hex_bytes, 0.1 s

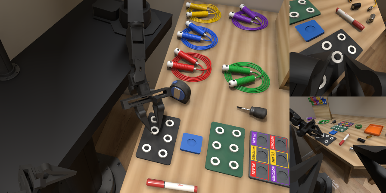R -145 590 256, 81 41 42, 51 -14 -85, 66. L 31 695 487, 25 73 -64, -93 -1 -37, 25. Camera 734, 0 75 66, 100 -1 0

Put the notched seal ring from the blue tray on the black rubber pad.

8008008008008008000007E381580C7F68017EBC6D
